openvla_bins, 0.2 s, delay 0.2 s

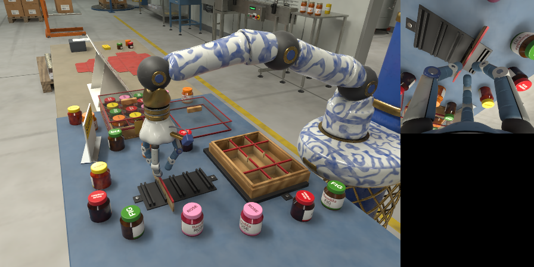R -103 87 768, -1 87 50, -91 20 -37, 22, tips 0 -19 147, 16 9 147, -16 9 147. Base. Camera 545, 2 -87 -49

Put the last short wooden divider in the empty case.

128 129 129 129 127 129 40 128 128 128 128 128 128 128 128 128 128 128 128
